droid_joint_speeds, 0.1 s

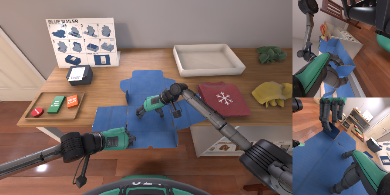R joints 30 23 -43 86 66 -70 -60, 425 -22 15, 1 3 -100, -2 100 3, 96, tips 15 -12 122, 24 106 124, 6 106 125, -10 40 66, -21 39 60. L joints 5 65 -52 135 28 -33 -33, 293 99 52, 51 1 -86, 1 100 1, 37, tips 15 -21 125, 24 -73 125, 6 -73 125, -10 -40 66, -21 -39 60. Torso joints 316. Base. Head 0 49. Camera 98 -1 586, 62 0 -79, 0 -100 0

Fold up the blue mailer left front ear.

[0.00, 0.00, 0.00, 0.00, 0.00, 0.00, 0.00, 0.00, 0.000, 0.000, 0.000, 0.000, 0.000, 0.000, 0.000, 0.000, 0.000, 0.000, 0.000, 0.000, 0.000, 0.000, 0.000, 0.00, 0.00, 0.00, 0.00, 0.00, 0.00, 0.00, 0.61, 0.000, 0.000, 0.000, 0.000, 0.000, 0.000, 0.000, 0.000, 0.000, 0.000, 0.000, 0.000, 0.000, 0.000, 0.000, 0.000, 0.000, 0.000, 0.00, 0.00, 0.00]
